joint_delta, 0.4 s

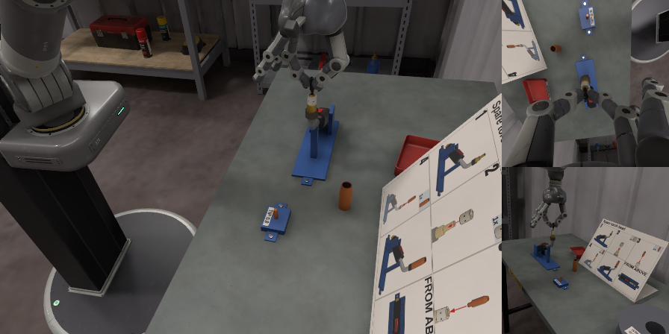R joints 38 44 70 76 -74 105 -164, 664 25 248, 0 0 -100, -94 34 0, 2, tips 0 -14 174, 30 105 172, 0 12 177, -30 98 176. Torso joints 663. Camera 708 -630 629, -21 71 -68, 98 20 -9

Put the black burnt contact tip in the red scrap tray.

R464501487440478527555498t500533481m500450463r500500500
